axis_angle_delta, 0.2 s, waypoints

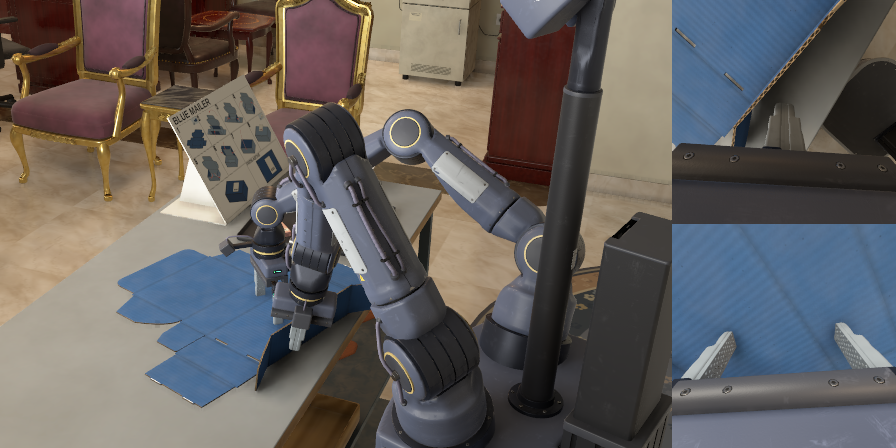R 583 -28 15, 0 0 -100, 86 -51 0, 110. L 408 95 57, 24 -4 -97, -80 -58 -17, 0. Base. Camera -439 1104 945, 54 -72 -44, -79 -61 2

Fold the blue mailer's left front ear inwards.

right position: -0.3 -0.1 -0.9; rotation: -0.42 0.50 0.76 0.5
left position: -1.1 2.8 -0.8; rotation: -0.48 0.37 0.79 8.8; gripper: 0.0
base: 0.0 0.0 0.0
